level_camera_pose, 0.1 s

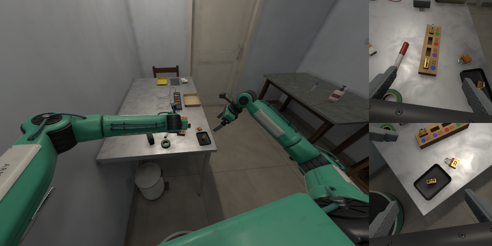R 189 478 531, -45 87 19, 37 -1 93, 110. L -33 504 536, 8 71 70, 99 0 -12, 110. Head -16 42. Camera 658, 0 67 74, 100 0 0
R547619383455587519537499593110 L492626384508571570599500488110 E500500

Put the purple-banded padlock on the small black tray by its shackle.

done
